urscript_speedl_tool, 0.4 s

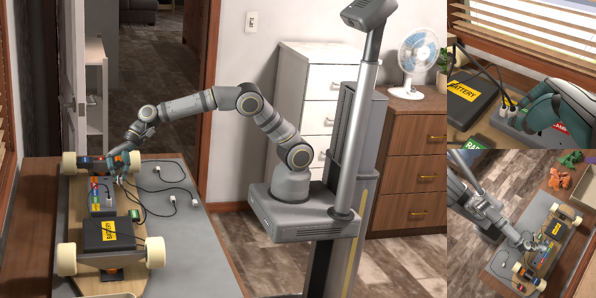R -261 703 1424, 13 86 -50, -97 0 -25, 5, tips 12 24 104, 14 46 106, 5 38 53. Base. Camera 842, 3 38 92, 100 -8 0

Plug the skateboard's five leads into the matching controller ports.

speedl(in_tool([-0.057, 0.049, 0.024, 0.01, 0.36, 0.00]), a=5)
rq_move(255)
set_thumb([0.004, 0.000, 0.000])
set_index([0.000, 0.000, 0.000])
set_middle([0.000, 0.000, 0.000])
set_base([0.000, 0.000, 0.000])
